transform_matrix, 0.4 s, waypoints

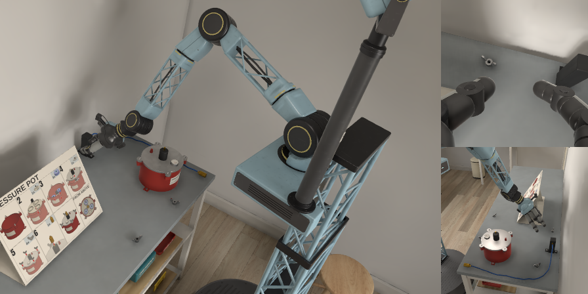R 818 269 177, 66 26 -70, 40 -92 5, 43, tips 0 -35 176, 30 122 159, 0 32 178, -30 119 162. Camera -314 1270 1355, 39 -72 -58, -77 -60 23
matrix: 0.632 0.400 0.664 0.818 0.311 -0.915 0.255 0.269 0.710 0.045 -0.703 0.177; gripper: 0.043; thumb: 0.000 -0.035 0.176; index: 0.030 0.122 0.159; middle: 0.000 0.032 0.178; ring: -0.030 0.119 0.162

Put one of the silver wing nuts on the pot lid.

matrix: 0.639 0.372 0.673 0.887 0.300 -0.926 0.228 0.358 0.709 0.057 -0.703 0.059; gripper: 0.044; index: 0.030 0.126 0.156; middle: 0.000 0.033 0.178; ring: -0.030 0.124 0.156
